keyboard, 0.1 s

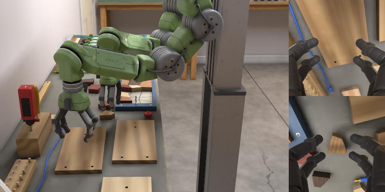R -129 617 1347, -1 100 0, -22 0 -98, 47, tips 19 -32 147, 18 31 147, -18 31 147, -18 -31 147. L -214 590 1067, 0 100 0, 96 0 -28, 65, tips 19 40 146, 18 -41 147, -18 -41 147, -18 41 147. Base. Camera 679, 0 40 92, 100 0 0

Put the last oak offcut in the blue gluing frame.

R> f8 z4 L> x1
